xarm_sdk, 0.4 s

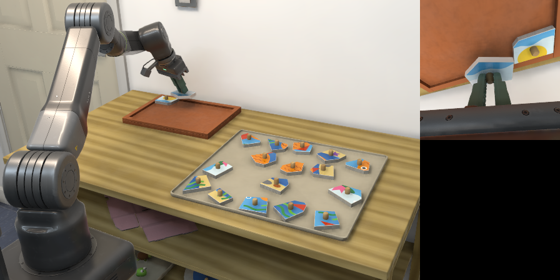R 828 186 76, 41 -11 -91, 26 97 0, 11. Base. Camera -525 -791 683, 76 49 -44, 52 -85 -5
arm.set_servo_cartesian([828.4, 186.3, 75.9, -179.8, 25.0, 165.1])
arm.set_gripper_position(88)
base.move(0.0, 0.0, 0.0)

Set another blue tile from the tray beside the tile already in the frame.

arm.set_servo_cartesian([835.8, 192.2, 58.8, -180.2, 25.1, 170.6])
arm.set_gripper_position(57)
base.move(0.1, -0.1, 0.0)
